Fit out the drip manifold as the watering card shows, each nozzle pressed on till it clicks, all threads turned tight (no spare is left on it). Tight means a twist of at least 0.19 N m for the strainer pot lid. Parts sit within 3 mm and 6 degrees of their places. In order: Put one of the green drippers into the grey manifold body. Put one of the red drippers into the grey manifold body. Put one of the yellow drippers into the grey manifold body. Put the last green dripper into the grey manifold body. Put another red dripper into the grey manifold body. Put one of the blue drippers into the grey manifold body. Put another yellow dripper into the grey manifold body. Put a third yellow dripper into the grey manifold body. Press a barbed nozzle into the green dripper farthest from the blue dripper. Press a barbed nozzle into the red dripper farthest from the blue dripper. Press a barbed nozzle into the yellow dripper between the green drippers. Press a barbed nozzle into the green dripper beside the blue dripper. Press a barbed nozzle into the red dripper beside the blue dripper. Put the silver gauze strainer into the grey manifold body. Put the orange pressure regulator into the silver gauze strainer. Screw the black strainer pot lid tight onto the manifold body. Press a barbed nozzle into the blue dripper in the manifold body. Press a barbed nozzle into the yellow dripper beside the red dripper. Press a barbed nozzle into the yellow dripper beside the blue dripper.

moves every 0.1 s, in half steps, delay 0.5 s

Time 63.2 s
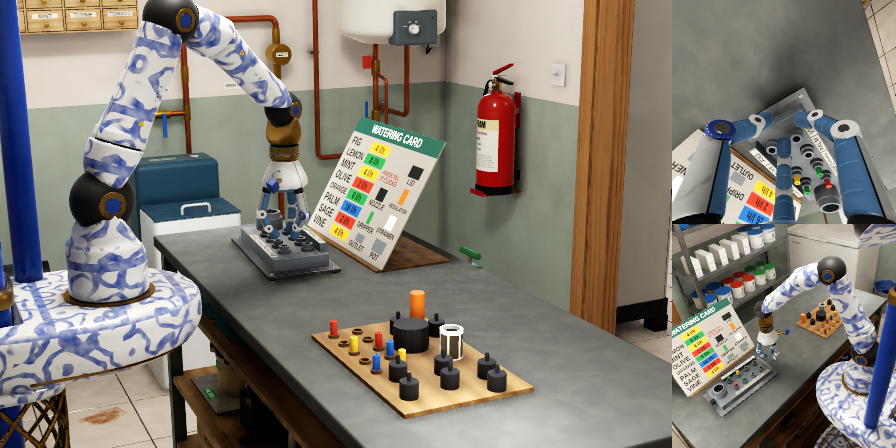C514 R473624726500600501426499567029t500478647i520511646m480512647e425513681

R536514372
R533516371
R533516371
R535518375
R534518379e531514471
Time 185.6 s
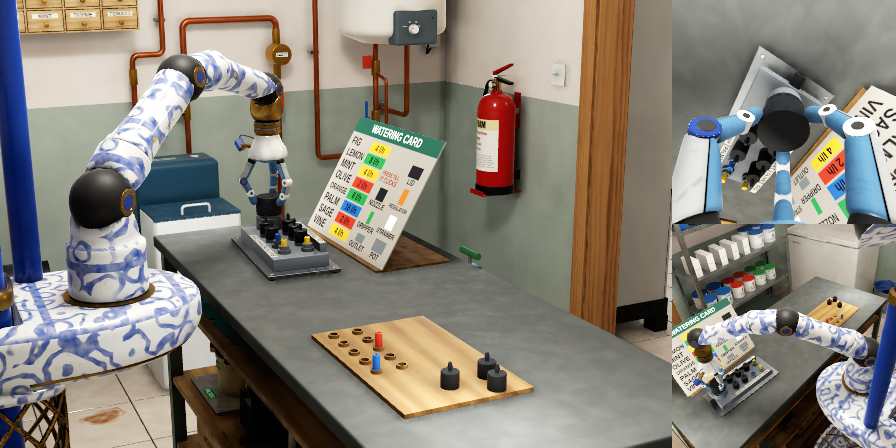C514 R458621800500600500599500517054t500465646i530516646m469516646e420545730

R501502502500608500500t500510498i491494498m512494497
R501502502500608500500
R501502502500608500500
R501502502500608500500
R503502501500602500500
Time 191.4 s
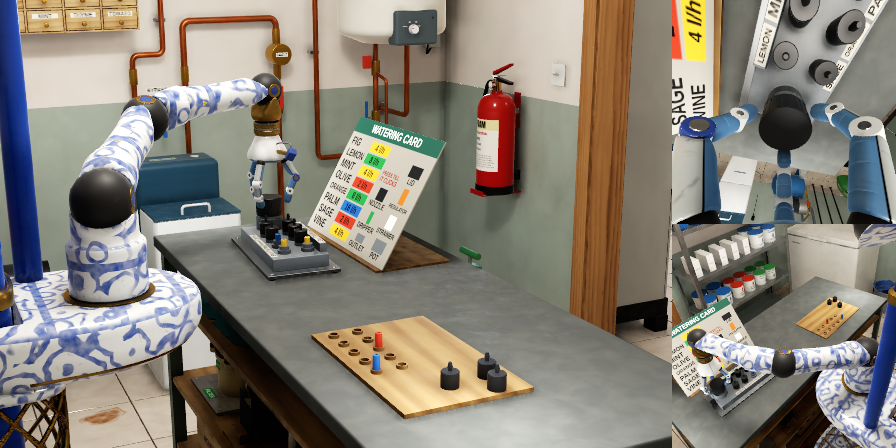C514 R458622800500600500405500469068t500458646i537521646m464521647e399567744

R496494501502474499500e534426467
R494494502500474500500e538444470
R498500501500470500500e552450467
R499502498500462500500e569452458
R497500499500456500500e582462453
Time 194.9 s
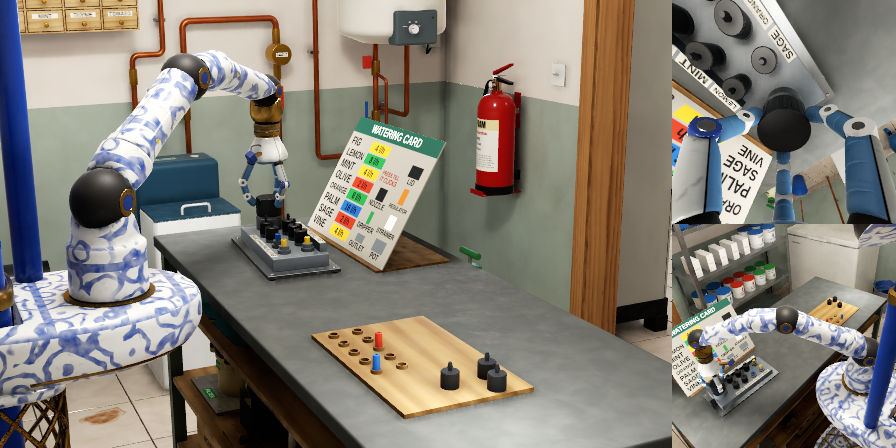C514 R458623800500600500451500587054t500465646i531517646m471516647e423545729

R496500501500606500500
R497500503500606500500
R497498503500606500500
R499500503501606502500e480508510
R499500503501606502500i492494497m513495496
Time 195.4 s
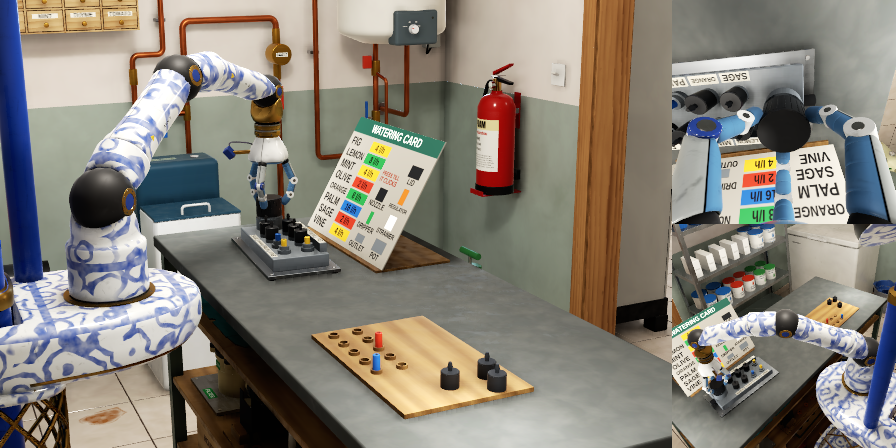C514 R458623800500600500546500589053t500465646i531517646m470516647e418545731

R499498503500606500500
R499498503500608500500
R499500503500606500500
R500500504500606500500
R501498504500606500500
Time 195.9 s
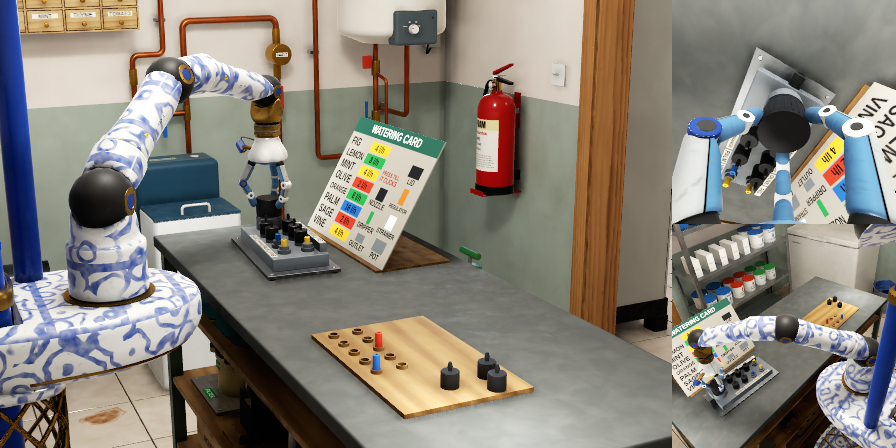C514 R458623800500600500599500513054t500465646i530518647m469516647e414547733

R501498504500606500500
R501500502500606500500i490493497m512492496
R501500502500606500500
R501498502500606500500
R501498502500606500500e482514509
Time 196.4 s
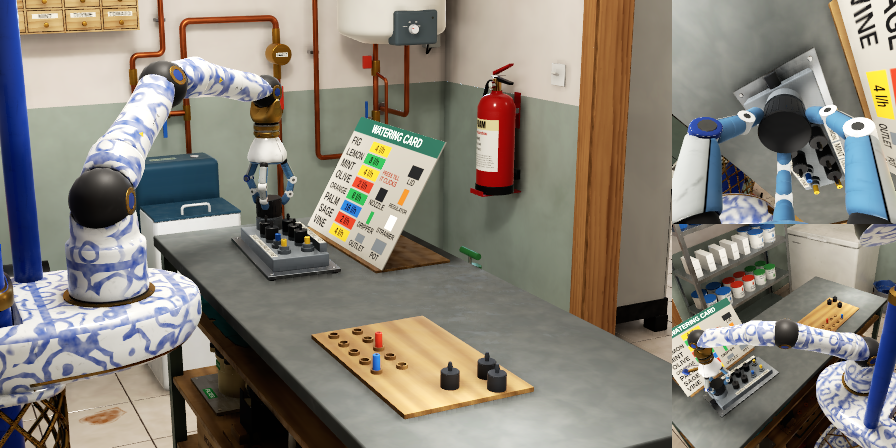C514 R458623800500600499566500425054t500466646i531518647m470518647e411549735

R501498502500582500500
R501498502499548498500
R503498501500526500500
R502498499500520500500
R502498499500518500500
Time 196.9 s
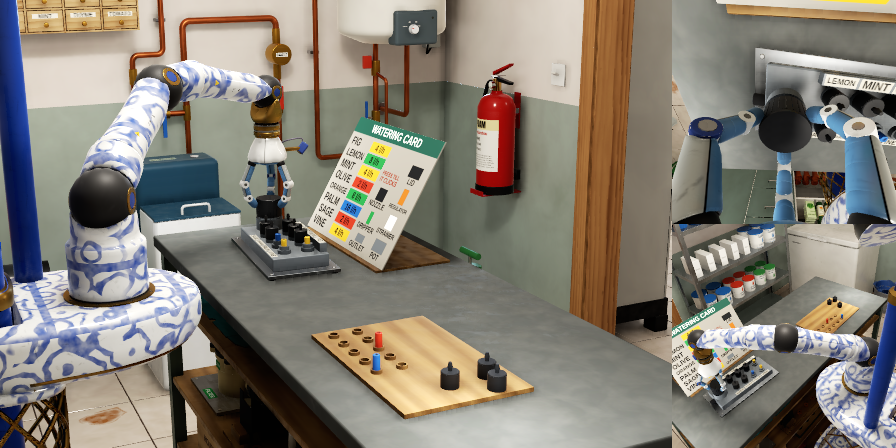C514 R458623800499600500475500403054t500466646i532518647m470518647e408551737

R502500499500518500500
R502500499500520500500e485518510
R504500499500520500500e473536519
R504500499500522500500e467556526
R509502494500524500500e470586533
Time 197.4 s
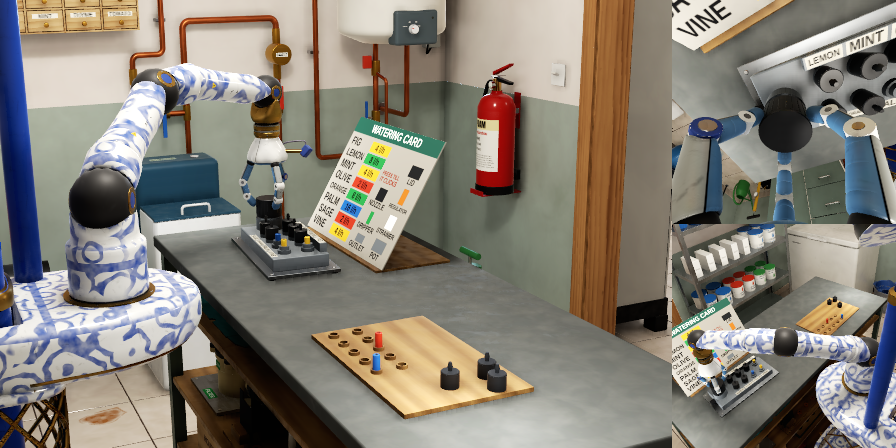C514 R458623800500600500446500416054t500466646i532518647m471518647e406553737

R503498501500516500500e477606530
R497498503499506498500e488576520
Re496530506
R500498500
hold
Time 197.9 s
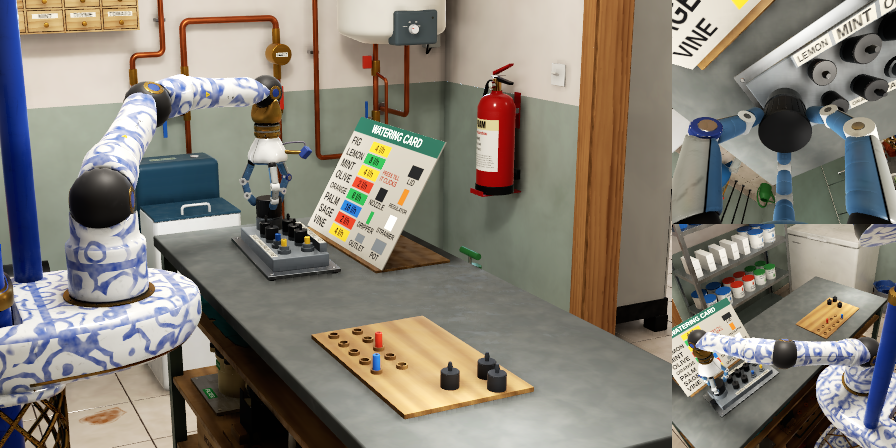C514 R458623800499600500431499428054t500466646i530518646m469517647e400564743

Rt500505499i492495498m508494498
R500496500t500501500i498498500m502498500
Rt500499500i501500500m499500500
R501496502t500499500i501501500m499501500
R500496500502498499500t500498500i501501500m498501500e499506503
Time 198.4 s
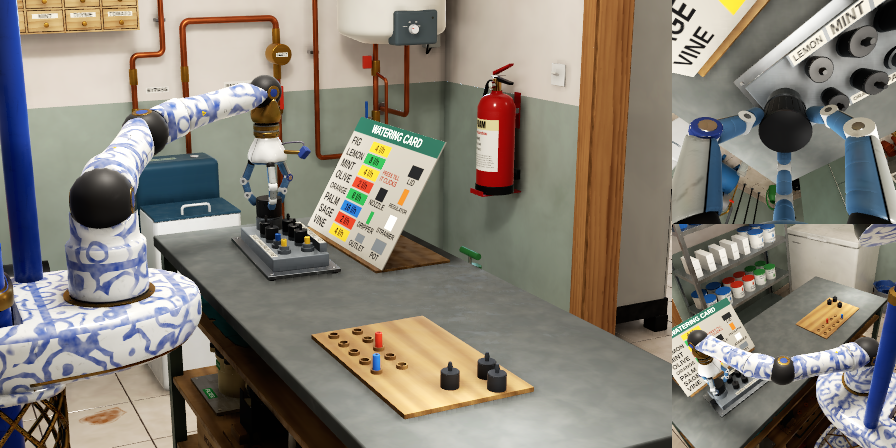C514 R458623800500600500428500430054t500466646i532519647m470517647e399574745

R500498500502488499500t500497500i501501500m498501500
R500500500500470500500t500494500i504502500m495503500
R502500499500436500500i504502499
R502500499500404500500t500496500i503501499e502498499
R499500498500390500500i500500499
R500500500500388500500e502502499
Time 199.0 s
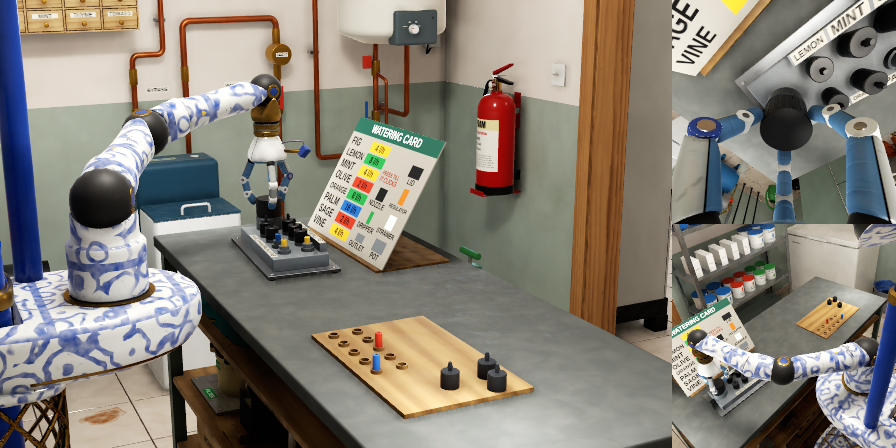C514 R458622800500600500431501428059t500463646i534520647m468519647e398575745

R500500500502388499500
R500500500501388497500
R499498498499388498500e497496499
R499498498500388500500
R500500500500388500500e502498499
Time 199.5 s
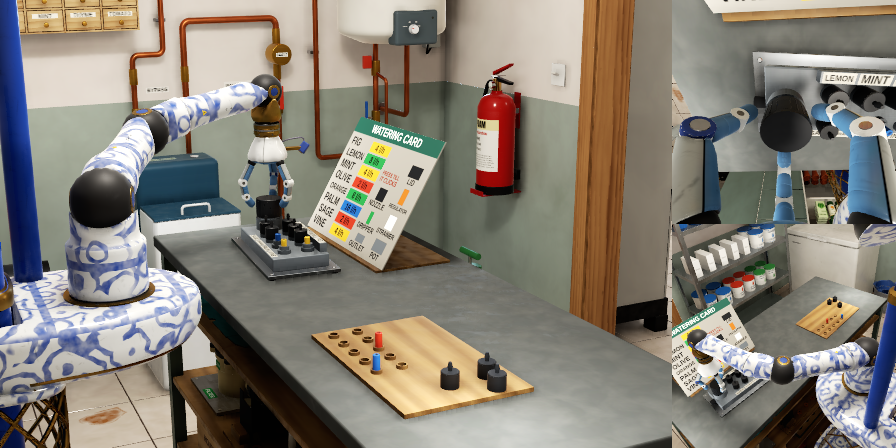C514 R458623800500600500506500400068t500458646i537522646m464521647e399574745

R500500500500388500500
R500500500499386498500e500500500
R502498499502386499500
R500500500500388500500
R500500500500388500500e502498499
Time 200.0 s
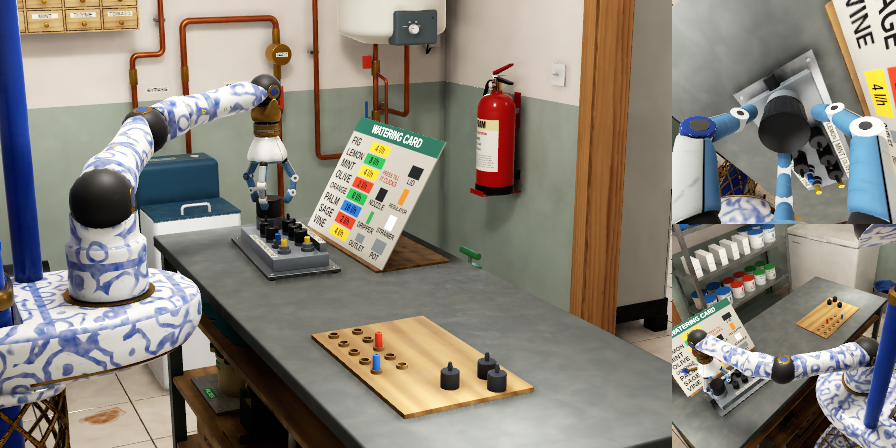C514 R458623800500600500588500453068t500458646i537522646m464521647e399573745

R500498500499388498500
R500498500500388500500
R499498498500388500500e499496498
R499500498500388500500
R500500500499388498500e500500500
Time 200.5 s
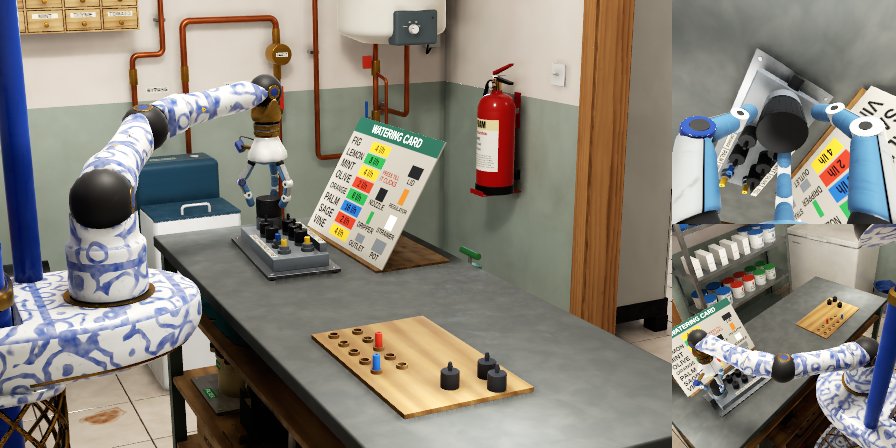C514 R458623800500600500585500553068t500458646i537522646m464521647e399572745

R500498500501388497500
R500500500502388499500
R500500500500388500500e501496497
R502500499499388498500
R500500500499390498500
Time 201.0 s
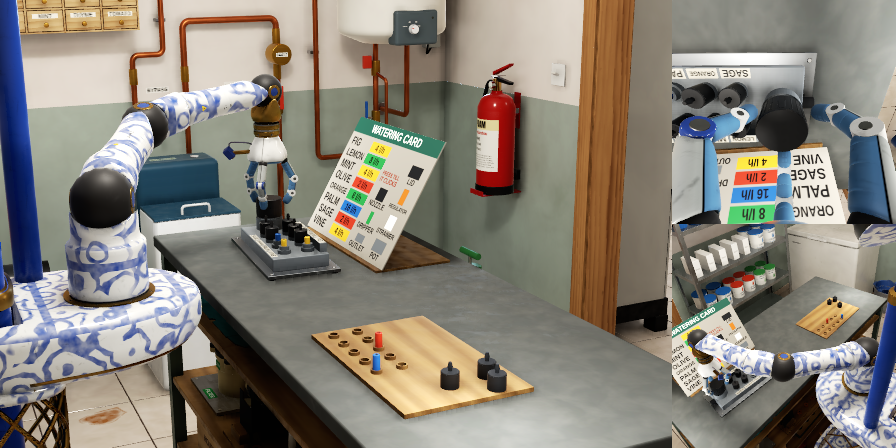C514 R458623800500600500509500600068t500458646i537522646m464521647e399570745

R497498499500388500500e499494498
R499498498500388500500
R500500500499388498500e499496498
R500500500501394497500
R500498500502424499500
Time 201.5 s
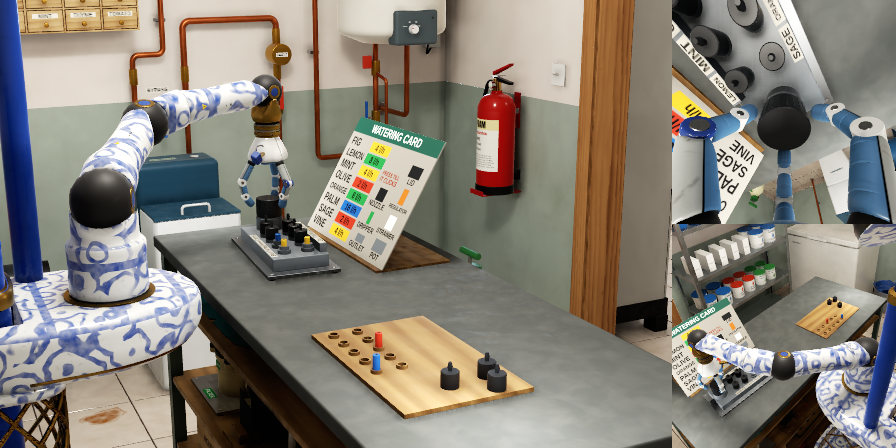C514 R458623801500600500414500551068t500458646i537522646m464521647e399568744

R500498500500452500500
R503500497500468500500e506480493
R504504494498472501500e522442479
R500502496498472501500e542416464
R496496501500470500500e550424459
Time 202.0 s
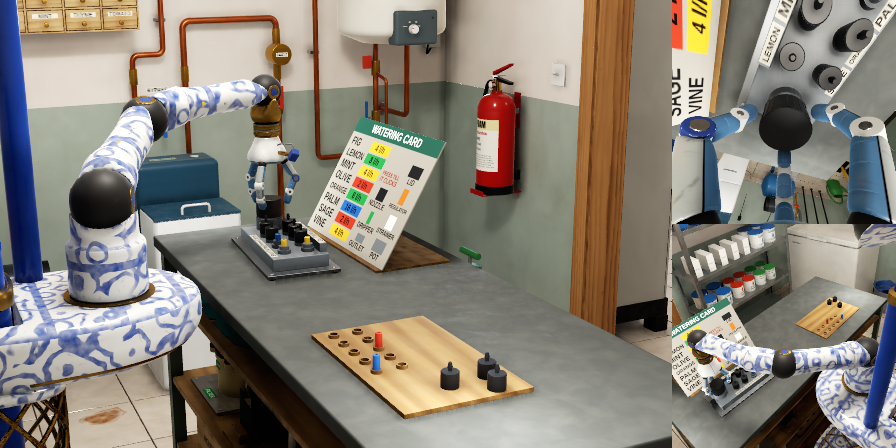C514 R458623801500600500408500462068t500458646i537522646m464521647e399566743

R497496503502468499500e554442462
R498498501500462500500e566454459
R497500499500456500500e581464455
R496498501500452500500e589480452
R494498502500452500500e591498458
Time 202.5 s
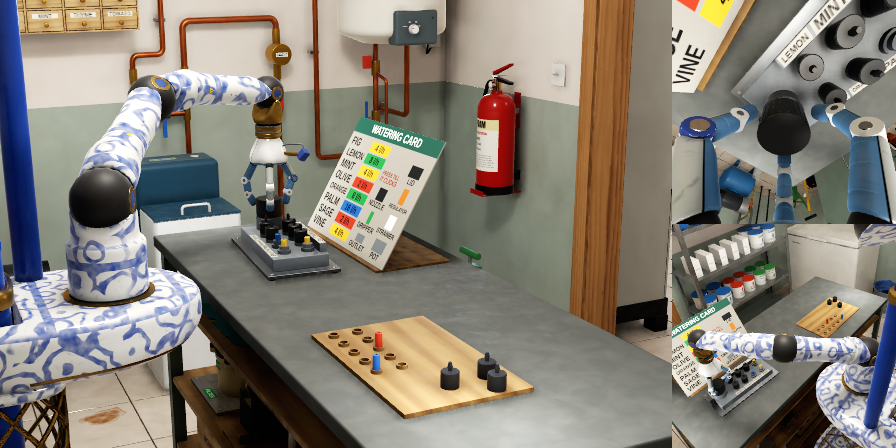C514 R458623800499600499422499437068t500458646i537522646m464521647e407553737

R496496501503458501500e581508466
R499496503503476501500
Re517506493
R496500501500498500500
hold
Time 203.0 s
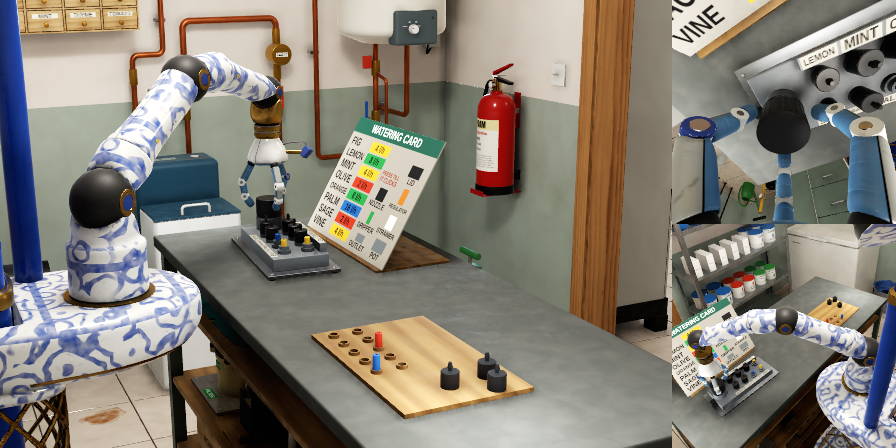C514 R458623800500600499453499412068t500458646i537522646m464521647e428546727

hold
R498502501t500504500i497498500m504497499
Rt500505500
Ri496497501m504497500
R499500498t500505500i496498500m504498500
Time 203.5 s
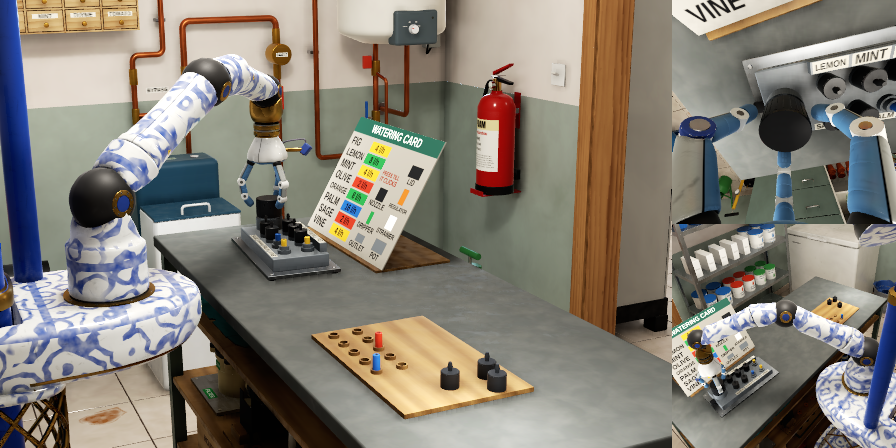C514 R458623800500600500463500407068t500458646i537522646m464521647e434547724

Rt500505500i496498500m504498500
R500500500500508500500i496497500m504498500
R500500500500546500500t500501500i498499500m501499500
R500500500500586500500t500504499i494497499m505496499
R500500500500606500500t500507498i489495497m510493497
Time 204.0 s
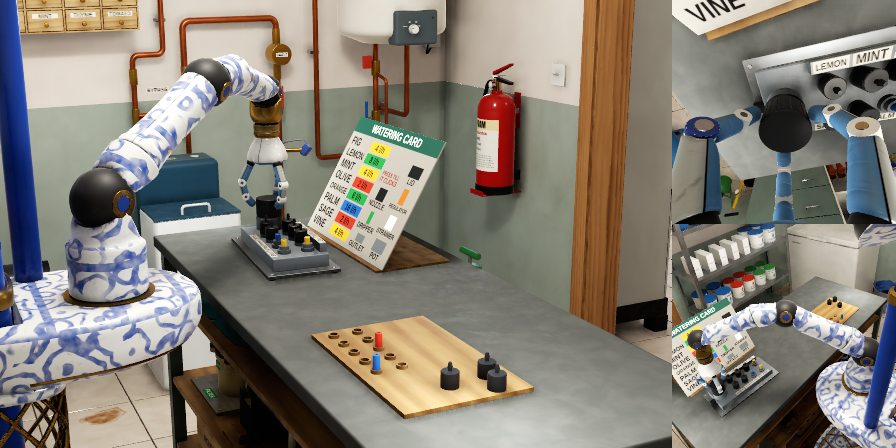C514 R458623800500600500463500407060t500462646i534520647m468519646e434547724

R500500500498612501500t500509497i488494496m511492496
R500500500498612501500
R498500501500610500500
R497500499500612500500m510494497
R498500501500612500500
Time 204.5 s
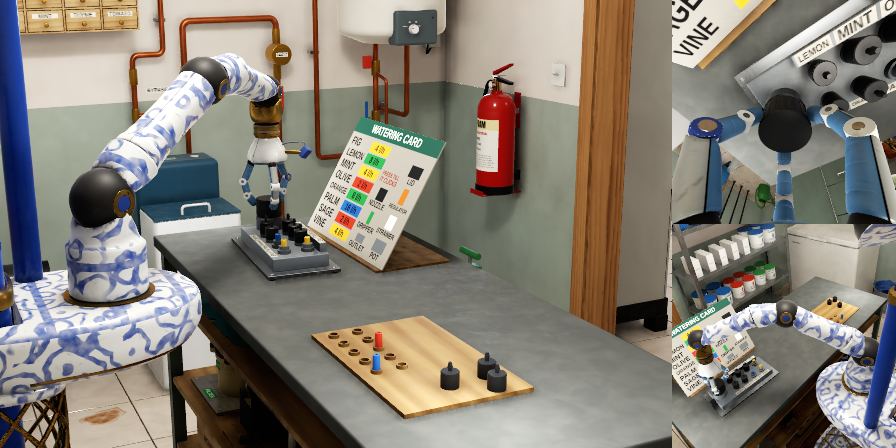C514 R458623800500600500421501438054t500465647i532518647m470518647e432546725

R500500500498612501500
R498498501498612501500
R498500501500610500500
R498500501500610500500
R498498501501612502500i489497497
